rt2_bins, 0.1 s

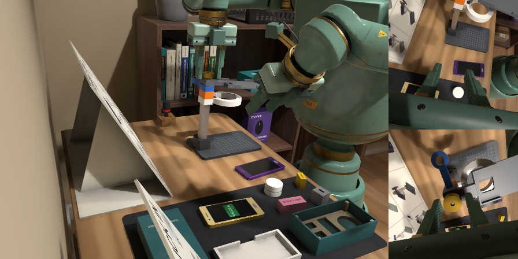R 454 -62 218, 2 0 -100, -99 10 -2, 40. L 442 153 206, 1 -65 -76, -100 0 -2, 40. Base. Camera 837 647 432, -40 -81 -42, -90 42 5

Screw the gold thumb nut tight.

0 128 128 128 127 129 172 161 128 128 128 128 128 128 162 128 128 128
